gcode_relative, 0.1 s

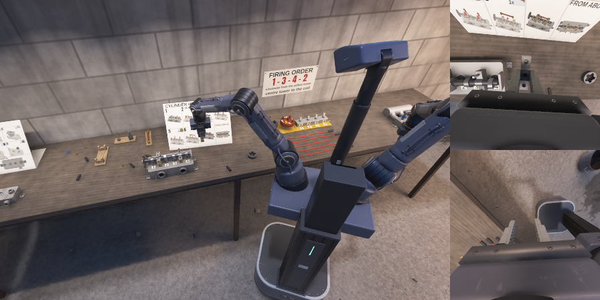R 382 -386 186, 0 0 -100, -100 -1 0, 40. L 183 683 186, 19 8 -98, 43 -90 1, 19. Base. Camera -786 229 1037, 70 23 -68, 29 -96 -2

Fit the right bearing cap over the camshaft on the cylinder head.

T2 G91 G1 X-22.0 Y17.1 Z4.4 A-0.3 B-0.1 C1.1 S0.0
